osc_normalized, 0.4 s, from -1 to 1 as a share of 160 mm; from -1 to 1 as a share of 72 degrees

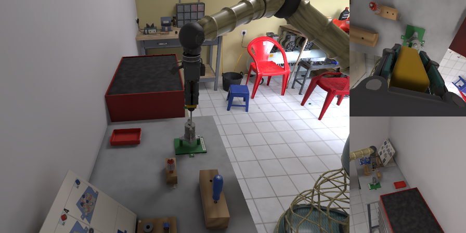R 831 5 297, 0 0 -100, 23 -97 0, 42. Camera 729 698 695, 20 -79 -57, -98 -22 -4

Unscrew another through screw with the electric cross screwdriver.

[-0.003, -0.001, -0.016, 0.000, 0.000, 0.000, 0.44]
